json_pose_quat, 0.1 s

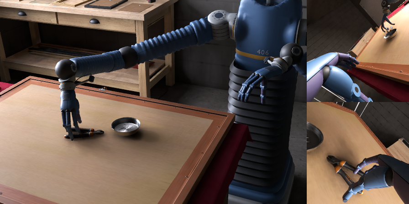R 905 -584 59, -10 8 -99, 91 41 -5, 81, tips 15 4 143, 23 76 143, 5 125 143, -11 75 138. L 640 70 175, 37 -21 -91, -78 46 -42, 116, tips 15 27 139, 23 -111 142, 6 -111 142, -10 -111 137. Camera 2034 338 894, -79 -40 -46, -43 90 -4
{"right": {"position": [0.905, -0.584, 0.059], "rotation": [0.063, -0.541, -0.839, -0.008], "gripper": 0.081, "thumb": [0.015, 0.004, 0.143], "index": [0.023, 0.076, 0.143], "middle": [0.005, 0.125, 0.143], "ring": [-0.011, 0.075, 0.138]}, "left": {"position": [0.640, 0.070, 0.175], "rotation": [0.109, -0.482, 0.849, -0.188], "gripper": 0.116, "thumb": [0.015, 0.027, 0.139], "index": [0.023, -0.111, 0.142], "middle": [0.006, -0.111, 0.142], "ring": [-0.010, -0.111, 0.137]}}

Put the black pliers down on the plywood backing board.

{"right": {"position": [0.904, -0.584, 0.089], "gripper": 0.085, "thumb": [0.015, -0.009, 0.141], "index": [0.023, 0.092, 0.143], "middle": [0.006, 0.095, 0.144], "ring": [-0.011, 0.090, 0.138]}, "left": {"position": [0.640, 0.071, 0.175], "index": [0.024, -0.111, 0.142], "ring": [-0.010, -0.112, 0.137]}}
